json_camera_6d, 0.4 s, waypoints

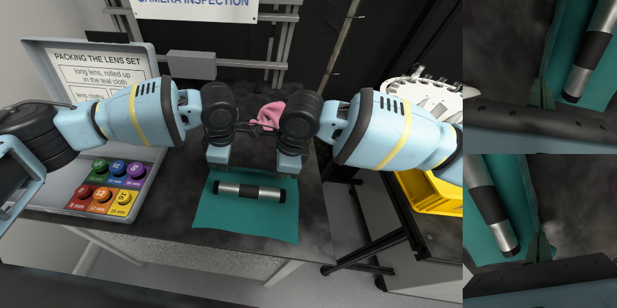R 129 54 519, 0 60 80, 15 -79 60, 2. L -21 34 535, 3 60 80, -16 79 -59, 2. Base. Head 8 50. Camera 458, 0 -64 -77
{"right": {"position": [0.129, 0.054, 0.519], "rotation": [-0.988, -0.126, 0.089, 0.154, -0.788, 0.596], "gripper": 0.002}, "left": {"position": [-0.021, 0.034, 0.535], "rotation": [0.987, 0.109, -0.116, -0.156, 0.790, -0.593], "gripper": 0.002}, "base": [0.000, 0.000, 0.000], "head": [0.140, 0.872]}

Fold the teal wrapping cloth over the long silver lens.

{"right": {"position": [0.128, 0.050, 0.492], "rotation": [-0.988, -0.128, 0.085, 0.153, -0.862, 0.483], "gripper": 0.000}, "left": {"position": [-0.023, 0.029, 0.509], "rotation": [0.987, 0.113, -0.115, -0.154, 0.869, -0.470], "gripper": 0.000}, "base": [0.000, 0.000, 0.000], "head": [0.139, 0.872]}
